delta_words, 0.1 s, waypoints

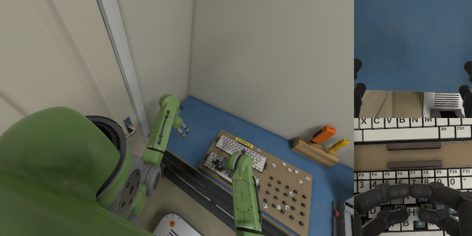R 304 759 293, 22 93 29, 80 0 -60, 0, tips 18 -9 128, 18 3 127, -18 13 131, -18 -14 131. L -5 660 486, 12 98 17, 81 0 -58, 126, tips 18 74 147, 18 -74 147, -18 -74 147, -18 74 147. Base. Camera 794, 0 75 66, 100 0 0

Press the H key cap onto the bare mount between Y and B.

R down 7 near 1 tipaway 0t500497502i500504502m500496498r500504498 L right 1 tipaway 0 B500501500
